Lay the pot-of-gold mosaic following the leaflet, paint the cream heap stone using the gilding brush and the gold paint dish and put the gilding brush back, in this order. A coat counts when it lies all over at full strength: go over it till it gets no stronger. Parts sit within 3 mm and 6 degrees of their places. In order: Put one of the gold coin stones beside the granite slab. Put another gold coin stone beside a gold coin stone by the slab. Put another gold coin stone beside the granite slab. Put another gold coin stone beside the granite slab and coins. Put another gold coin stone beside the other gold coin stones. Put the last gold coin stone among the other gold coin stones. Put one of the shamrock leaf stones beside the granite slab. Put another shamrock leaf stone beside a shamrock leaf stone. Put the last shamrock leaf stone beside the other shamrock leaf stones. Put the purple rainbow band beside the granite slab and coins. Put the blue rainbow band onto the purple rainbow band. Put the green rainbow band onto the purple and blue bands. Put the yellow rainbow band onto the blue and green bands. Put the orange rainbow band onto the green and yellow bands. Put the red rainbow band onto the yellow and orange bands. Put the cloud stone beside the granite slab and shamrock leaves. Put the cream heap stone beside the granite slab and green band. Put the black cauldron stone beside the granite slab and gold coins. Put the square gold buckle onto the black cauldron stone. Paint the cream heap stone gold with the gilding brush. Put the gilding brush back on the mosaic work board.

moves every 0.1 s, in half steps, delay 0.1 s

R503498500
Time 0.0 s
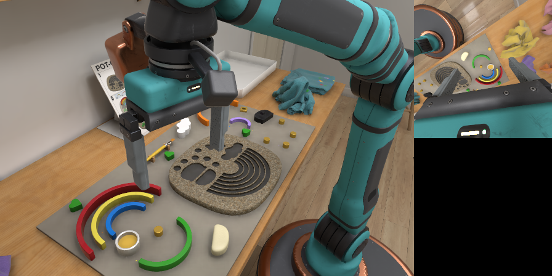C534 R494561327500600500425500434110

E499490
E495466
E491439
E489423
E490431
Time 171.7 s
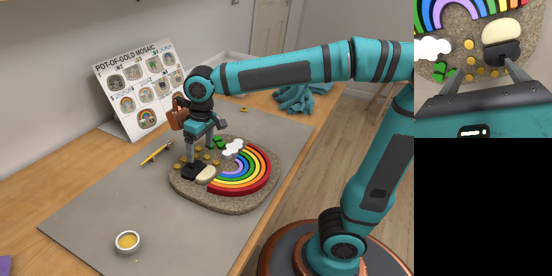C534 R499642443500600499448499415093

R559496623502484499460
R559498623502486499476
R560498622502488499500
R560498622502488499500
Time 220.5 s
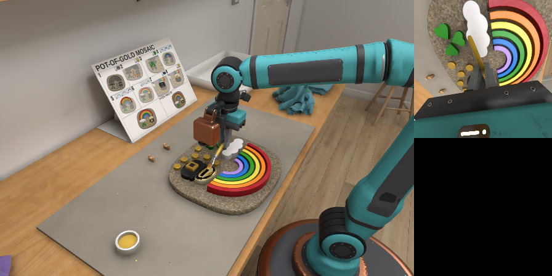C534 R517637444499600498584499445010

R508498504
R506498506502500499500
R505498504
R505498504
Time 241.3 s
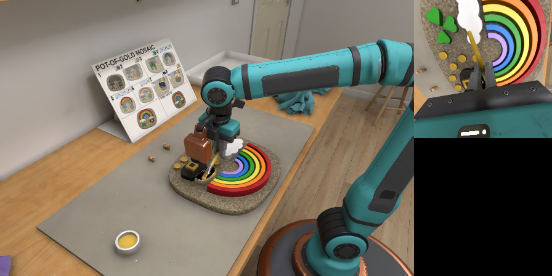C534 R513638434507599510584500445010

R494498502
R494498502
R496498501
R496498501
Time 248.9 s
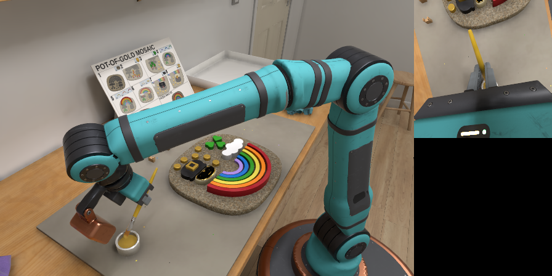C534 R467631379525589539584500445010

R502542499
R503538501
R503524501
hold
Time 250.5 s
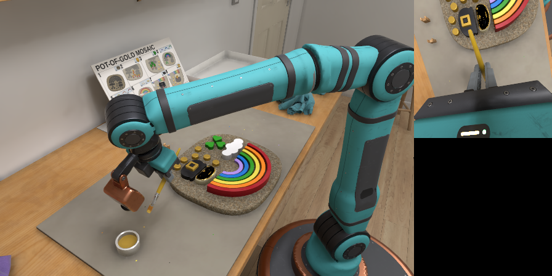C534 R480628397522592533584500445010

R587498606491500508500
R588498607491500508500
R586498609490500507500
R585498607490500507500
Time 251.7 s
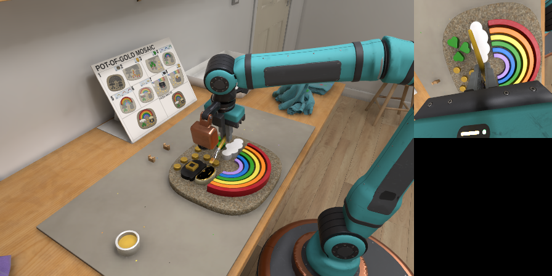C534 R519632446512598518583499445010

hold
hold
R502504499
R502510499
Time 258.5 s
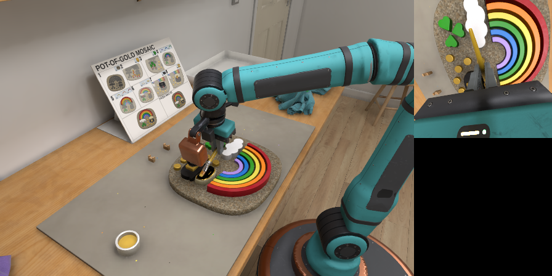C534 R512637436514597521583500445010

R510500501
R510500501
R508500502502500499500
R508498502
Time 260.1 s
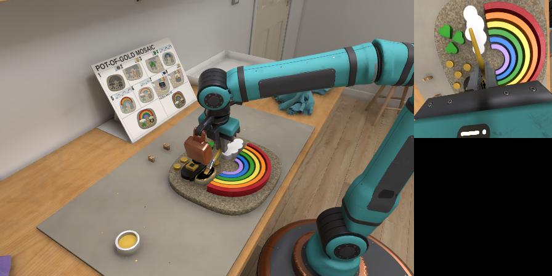C534 R515637439514596522583500445010

R506498506502500499500
R506498506
R506498506
R505498504
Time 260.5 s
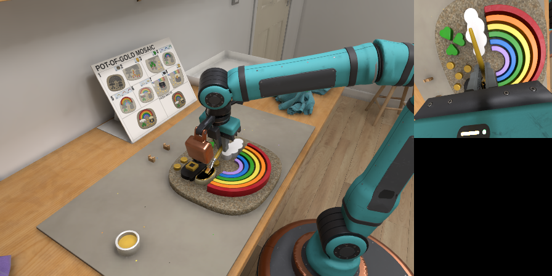C534 R516637440515596522583500445010

R506498506
R506498506
R506498506
R506498506502500499500
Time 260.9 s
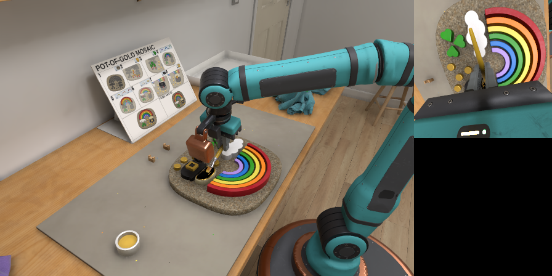C534 R517637441515596523583500445010

R506498506
R506498506
R506500506
R506500506
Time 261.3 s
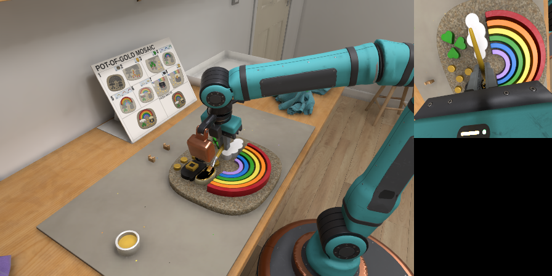C534 R517637442515596523583500445010

R506498506
R506498506
R506498506
R505498504
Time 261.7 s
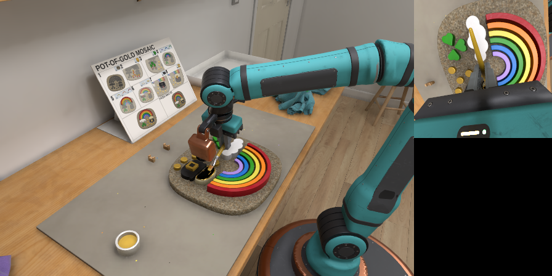C534 R518637443515596523583500445010

R505498504
R505498504
R504498507
R503498508
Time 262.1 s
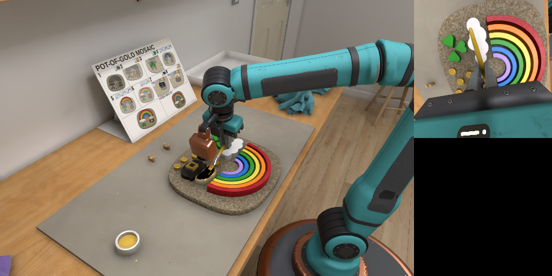C534 R519637444515596523583500445010

R500498507
R500498507502500499500
R500498507
R500498507
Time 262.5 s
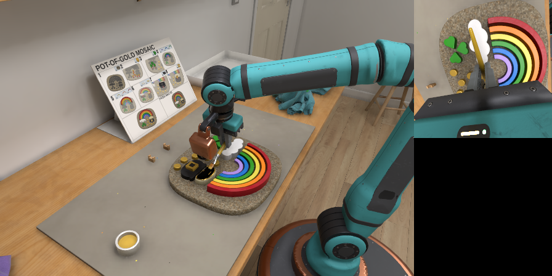C534 R518637445515596523583500445010

R500498507
R500498507
hold
R499498506
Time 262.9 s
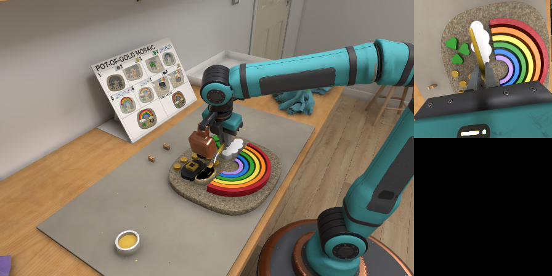C534 R518637446516596524583500445010

R499498506
R499498506
R499496506
R499488503
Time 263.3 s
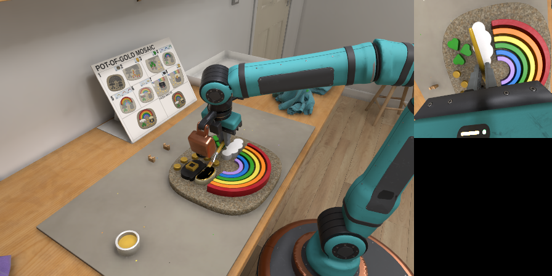C534 R518637447516596524583500445010

R501478502
R502478499
hold
hold
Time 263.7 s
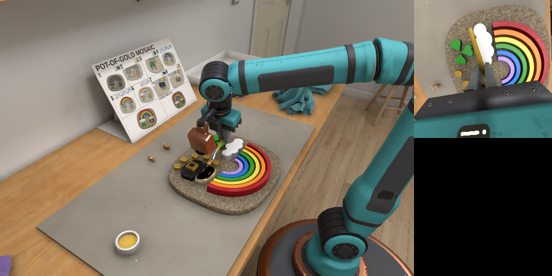C534 R517635448516596524583500445010

hold
hold
hold
R483492489502500499500
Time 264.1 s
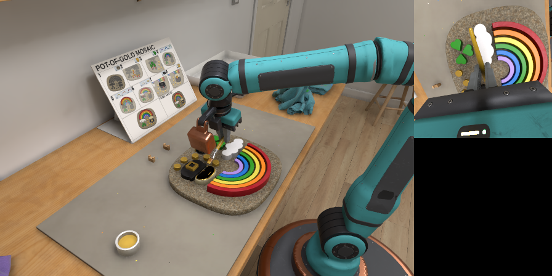C534 R517634448516596524583500445010

R465484480503500498500
R451480473505500497500
R452480472505500497500
R470486479
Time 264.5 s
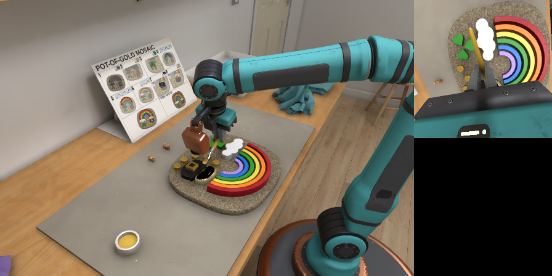C534 R513633445517595525583500445010

hold
R499496498
hold
hold
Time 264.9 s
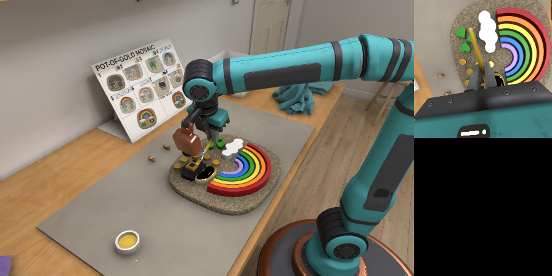C534 R508631443518595527583500445010

R502478499
R497462499500502500500
R470458505499514503500
R443470512496532505500
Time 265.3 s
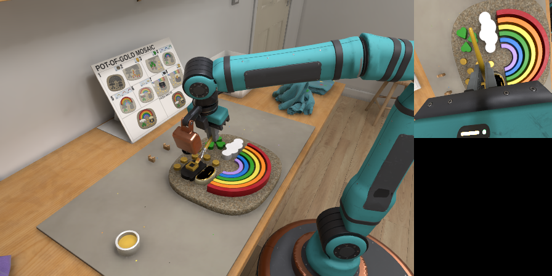C534 R508628443518595527583500445010

R437484511495554506500
R456492506492568506500
R476494500493576510500
R481496497492578512500
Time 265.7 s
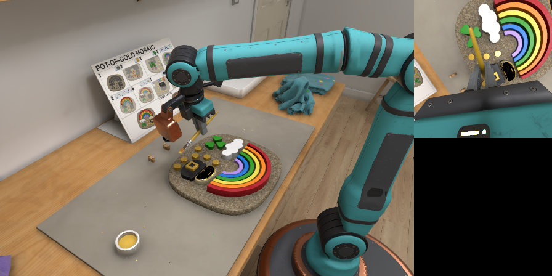C534 R499625444521596519566500425010

R478496500494578513500
R478498500495578513500
R474496501498578512500
R470496503499578514500
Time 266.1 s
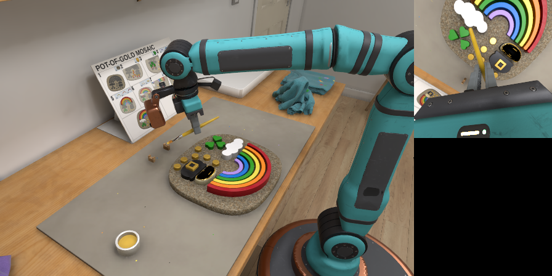C534 R495625444520598505525500403010

R467496504500578514500
R466498506502578514500
R464496506505578511500
R461498507505578513500
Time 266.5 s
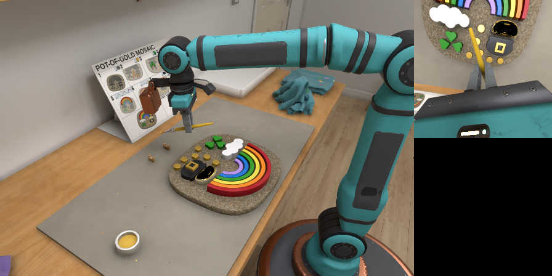C534 R489624445513599497477500403010

R458498509507578512500
R458498510508580512500
R461498509509580511500
R464500510511578509500
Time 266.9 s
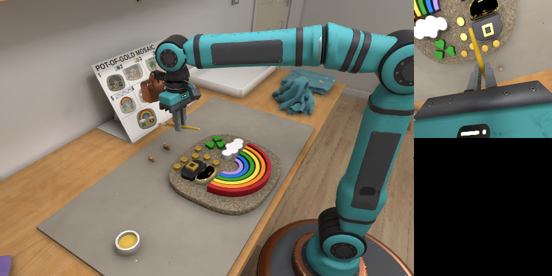C534 R482624446504600497435500424010

R469502510512578508500
R470502511511578505500
R474504510511580504500
R475504509514578503500
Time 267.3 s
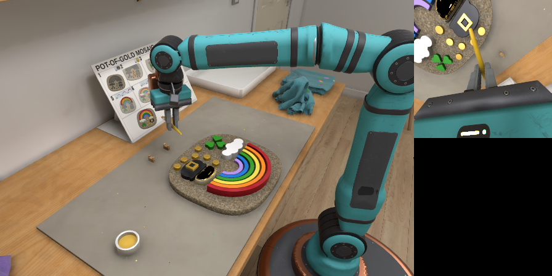C534 R476625448499600502408500462010

R479506509514578502500
R481506507514578500500
R484508507512578498500
R483512508512576497500
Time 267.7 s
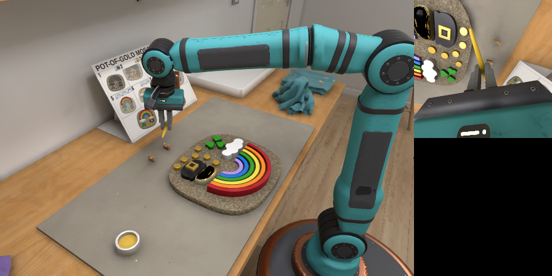C534 R471626450501599511400500508010

R473526510509564496500
R461546511507548496500
R457578511503528497500
R462598509502512499500
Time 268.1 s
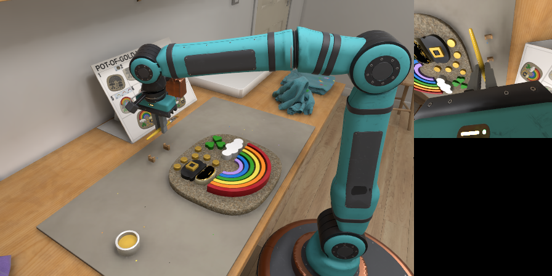C534 R466631451508599515412500547010

R478598506
R492578502
R500544500
hold
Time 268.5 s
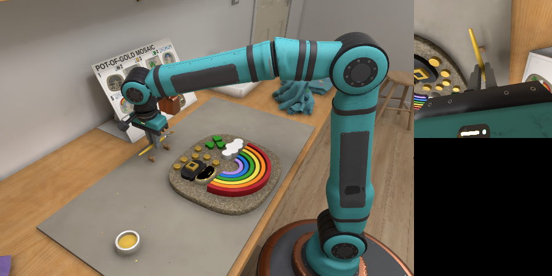C534 R461647453510598515414500552010

R503502501
hold
hold
R502508499
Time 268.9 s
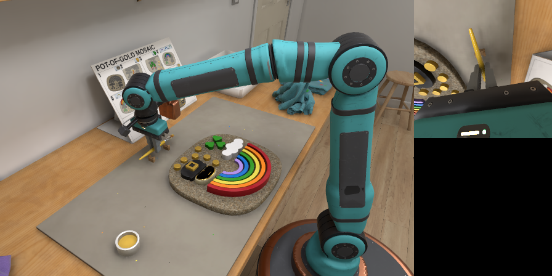C534 R461650453509598515414500551010

R503518498
R503526498
R503524501
R503514501
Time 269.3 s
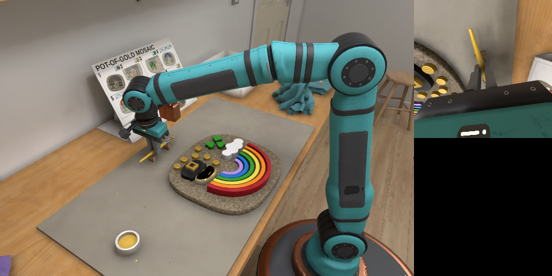C534 R461653452509598515414500551010

hold
hold
R502498499500500500514
hold
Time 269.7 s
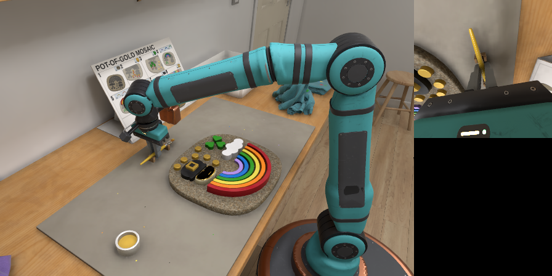C534 R461655453509598516414500551010

hold
hold
R503494501
R503474501
